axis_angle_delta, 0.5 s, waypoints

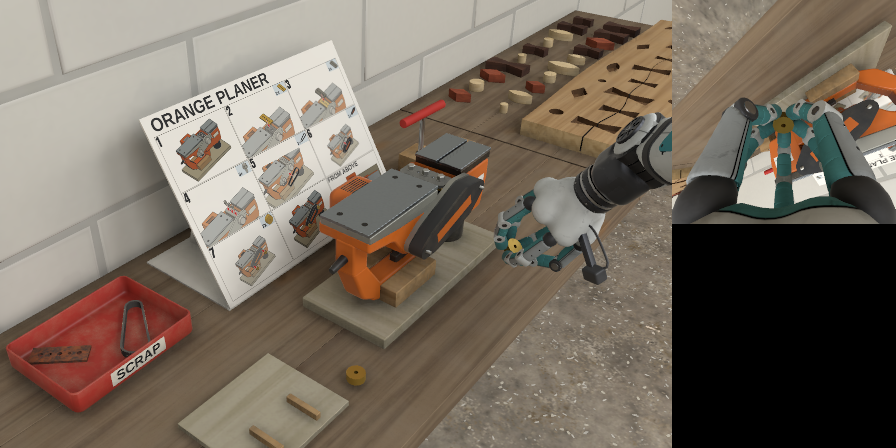R 583 -439 100, 60 0 -80, 80 -1 60, 20, tips 0 -18 146, 17 -5 146, 10 14 147, -10 15 146, -18 -6 146. Base. Camera 237 390 698, 53 -65 -54, -78 -63 0

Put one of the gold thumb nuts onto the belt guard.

position: 0.0 -1.7 2.8; rotation: -0.35 -0.90 0.28 31.5; gripper: 0.5; thumb: 0.0 1.3 -0.7; index: -1.8 0.4 -1.1; middle: -1.1 -1.6 -1.1; ring: 1.1 -1.5 -1.0; little: 1.6 0.6 -1.0
base: 0.0 0.0 0.0
